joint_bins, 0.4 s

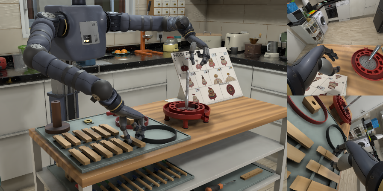R joints 66 47 -82 58 116 -48 -84, 652 -323 29, 25 -8 -97, 30 95 0, 18, tips 15 30 124, 24 62 125, 6 64 125, -10 40 65, -21 39 59. L joints 85 52 -82 101 60 -63 76, 628 205 236, 9 -33 -94, -97 -26 0, 25, tips 15 -27 124, 23 -67 126, 6 -67 125, -10 -40 66, -21 -39 59. Torso joints 808. Base. Camera 1328 -1183 499, -57 78 -27, 81 59 0

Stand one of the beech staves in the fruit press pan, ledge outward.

133 133 127 138 124 126 137 7 128 130 128 128 126 128 128 126 127 128 128 126 128 128 126 135 128 131 131 137 122 115 67 128 128 128 128 128 128 128 128 128 128 128 128 128 128 128 128 128 128 128
